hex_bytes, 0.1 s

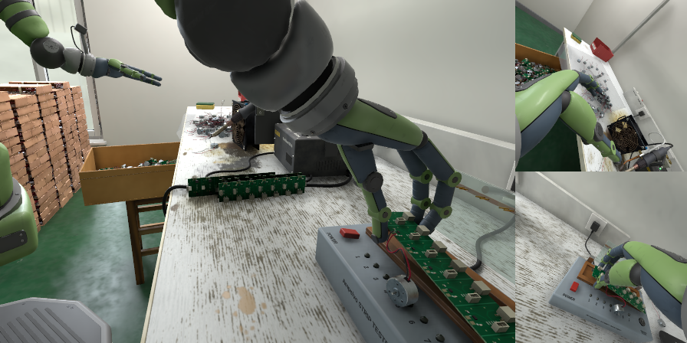R 130 163 283, 21 98 6, 95 -22 20, 32, tips 17 46 146, 24 93 146, 6 93 145. L -318 50 945, 96 29 -2, 2 -12 -99, 118, tips 15 27 141, 23 -110 144, 6 -110 144. Camera 246, 1 33 94, 100 -2 0

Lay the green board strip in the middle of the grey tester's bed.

80A7F8807800800800DAF800800800800800800800800800800800800800800800000800800800800800800800800800
